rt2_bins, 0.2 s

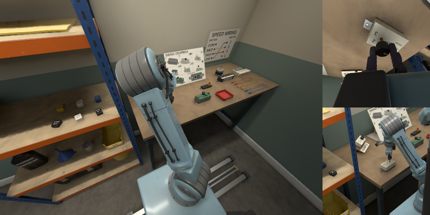R 457 -88 88, 0 0 -100, -64 77 0, 27. Camera 14 151 593, 64 -29 -71, -42 -91 0

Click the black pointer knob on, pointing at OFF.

0 128 128 126 128 128 128 198
